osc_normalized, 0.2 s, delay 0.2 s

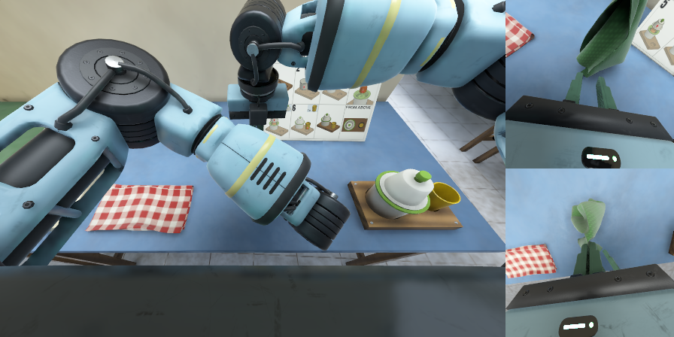R 499 -8 211, 11 0 -99, 4 -100 0, 3. L 423 -28 104, 68 35 -64, 47 -88 1, 26. Base. Head 0 54. Camera 189 0 497, 59 0 -81, 0 -100 0

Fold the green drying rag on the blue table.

[0.000, 0.000, 0.000, 0.000, 0.000, 0.000, 0.92, 0.000, 0.000, 0.000, 0.000, 0.000, 0.000, 0.52, 0.000, 0.000, 0.000, 0.000, 0.000]
